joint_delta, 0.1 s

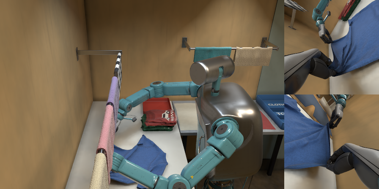R joints 89 27 -83 79 74 -41 -16, 659 -55 91, 32 0 -95, 43 89 15, 0, tips 16 42 123, 21 54 125, 5 53 124. L joints 60 27 -23 75 74 -75 -66, 650 195 99, 34 -13 -93, -21 96 -20, 0, tips 12 -43 124, 26 -46 124, 4 -54 126. Torso joints 222. Base. Camera 453 1142 986, 1 -89 -45, -100 -1 0

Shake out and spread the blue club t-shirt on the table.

R525512508531496478522500t502515494i499488495m499497498 L516510504531504482528500t505480491i494510495m501510495 T483 B500500500
